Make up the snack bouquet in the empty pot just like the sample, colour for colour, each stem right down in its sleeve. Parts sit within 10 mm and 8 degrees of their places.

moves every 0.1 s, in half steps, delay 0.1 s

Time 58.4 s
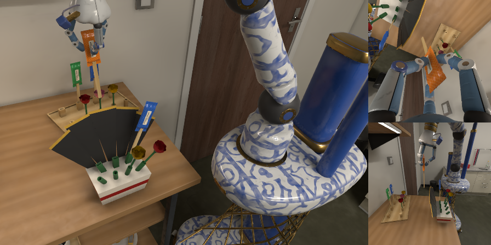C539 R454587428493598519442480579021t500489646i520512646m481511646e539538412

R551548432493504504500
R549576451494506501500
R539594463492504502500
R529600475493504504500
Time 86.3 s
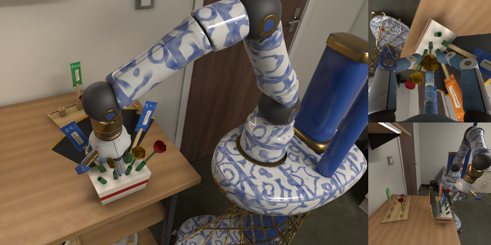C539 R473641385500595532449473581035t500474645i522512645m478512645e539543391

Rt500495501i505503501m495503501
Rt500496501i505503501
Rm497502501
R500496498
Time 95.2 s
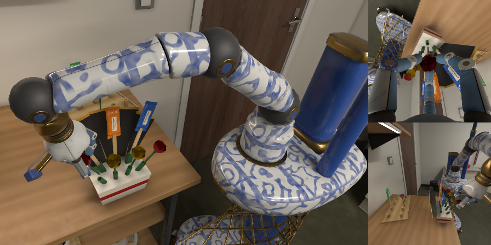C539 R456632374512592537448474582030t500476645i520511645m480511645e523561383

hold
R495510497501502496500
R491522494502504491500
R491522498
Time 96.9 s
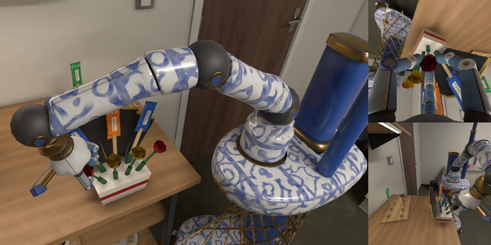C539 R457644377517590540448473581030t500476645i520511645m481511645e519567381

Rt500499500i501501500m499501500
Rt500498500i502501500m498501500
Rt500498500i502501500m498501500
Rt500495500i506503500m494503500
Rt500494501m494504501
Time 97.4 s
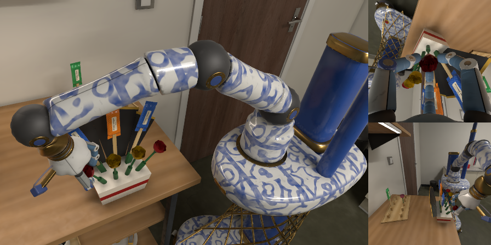C539 R457644377517590540448474581035t500473646i522513646m479512645e519567381

Rt500496501i505503501
Rm497502501
R500496498m498501501
R496480491t500499500i501501500
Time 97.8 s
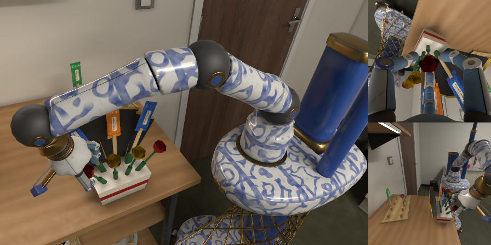C539 R457644377517590540448474581048t500468646i528516646m473516646e519567381

R495462478
R511452455
R533454436t500498500i502501500m497502500
R558472428t500492500i507504500m493504500
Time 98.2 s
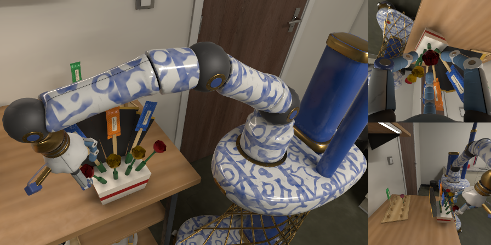C539 R458637370517590540448474582049t500467646i528516646m472516647e521567378

R574492427t500488500i510506500m489506500
R581504430
R576506437t500495500
R561504450
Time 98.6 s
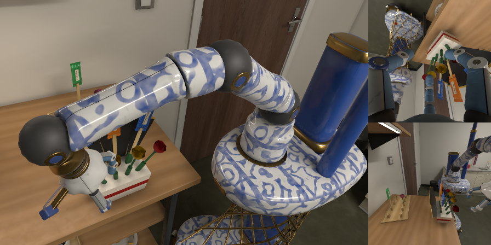C539 R474635355517590540448473581071t500456646i537522646m462522647e530561373

R540500465
R519500482
hold
hold
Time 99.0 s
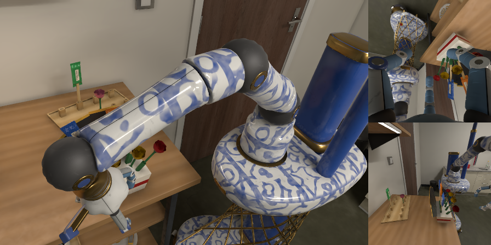C539 R481635348517590540448473581073t500455647i538522646m461522647e533561371

R500500502
hold
hold
hold
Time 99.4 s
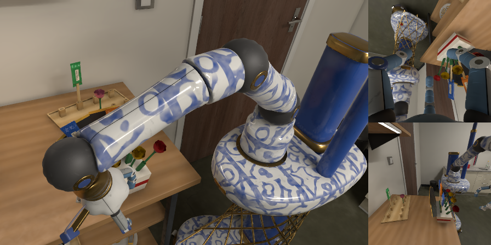C539 R481635349517590540448473581073t500455647i538522646m461522647e533560371

hold
hold
hold
hold
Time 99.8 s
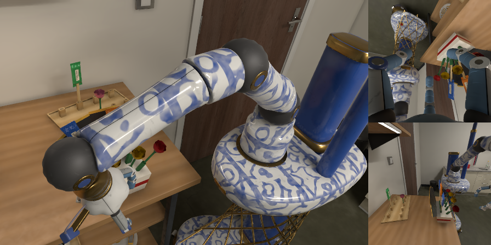C539 R481635349517590540448474581073t500455647i538522646m461522647e533560371

done
